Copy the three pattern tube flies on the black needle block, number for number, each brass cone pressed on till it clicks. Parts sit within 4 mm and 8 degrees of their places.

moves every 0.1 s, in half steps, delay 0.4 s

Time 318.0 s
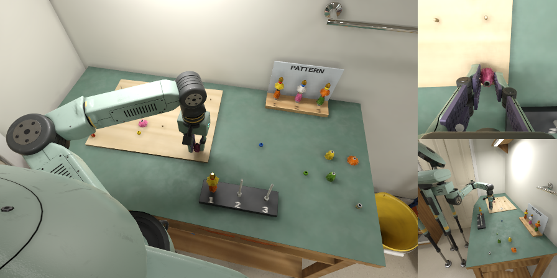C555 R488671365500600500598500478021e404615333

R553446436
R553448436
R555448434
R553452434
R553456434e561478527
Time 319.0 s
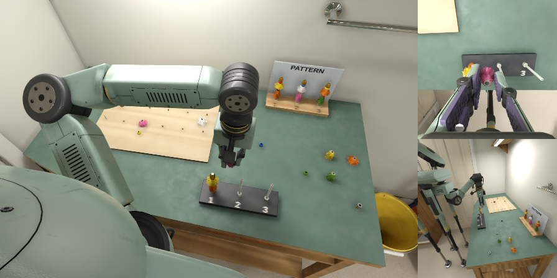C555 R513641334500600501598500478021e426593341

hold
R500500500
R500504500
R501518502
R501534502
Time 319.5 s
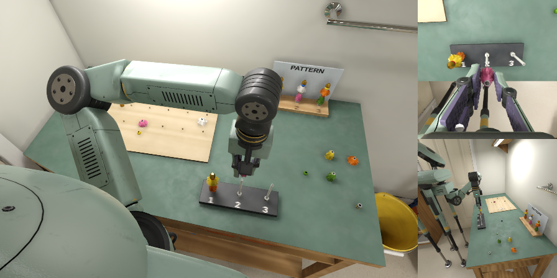C555 R520637325500600500598500478021e434592345

R501540502
R500534500
R500526500
R500518500
R500514500
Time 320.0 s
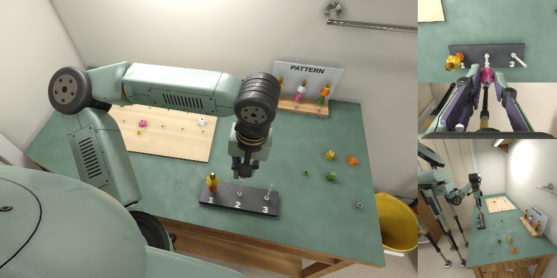C555 R520640326500600500598500478021e434594346

R500512500
hold
hold
hold
R496508501
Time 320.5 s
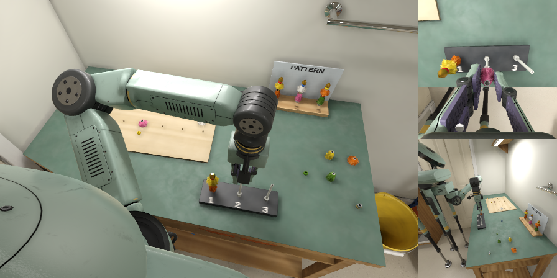C555 R521647326500600500598500478021e433596347

R494506502
hold
hold
R500506500
hold
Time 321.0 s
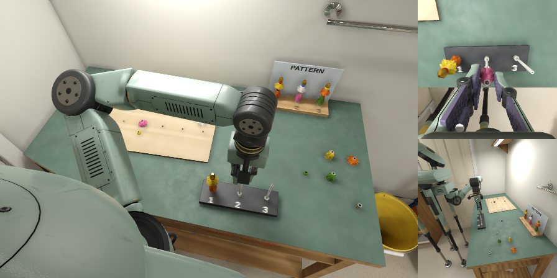C555 R521647326500600500598500478021e433596347

R500506500
hold
hold
R499506498
R499506496
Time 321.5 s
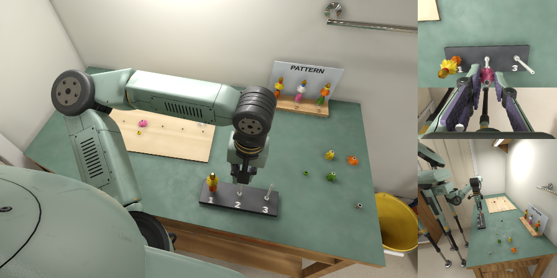C555 R520647326500600500598500478021e433597347

hold
R501506498
R502506499
R502506501
R503506503
R501506504
R499506502
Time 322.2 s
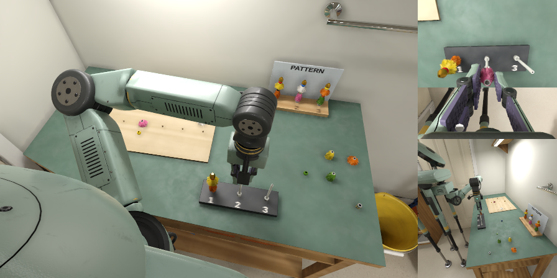C555 R520647325500600501598500478021e433596347

R497506503
R498506501
R499506498
hold
hold
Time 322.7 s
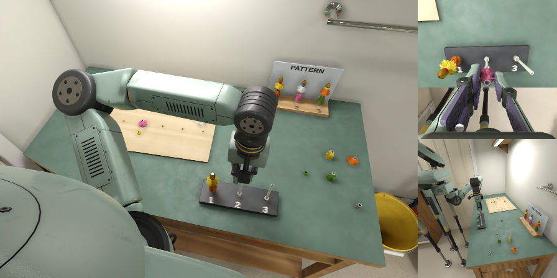C555 R521647326500600500598500478021e434596347

hold
R496504499
R494504500
R496506499
R499504496
R501500496
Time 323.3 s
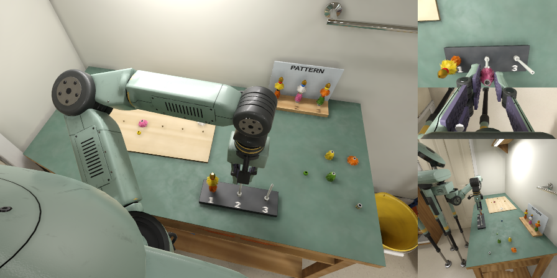C555 R520647326500600500598500478021e433596347

R503500495
R503500497
R506500498
R505500503
R503498503
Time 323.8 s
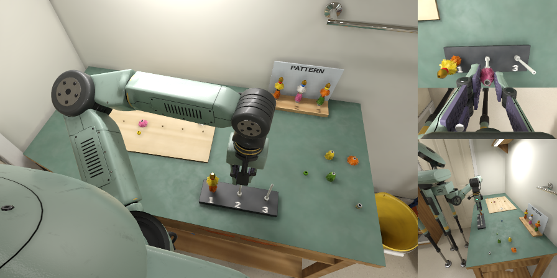C555 R520648325501600501598500478021e433597347

R502498506
R497500505
R497500503
R496500501
R498500499
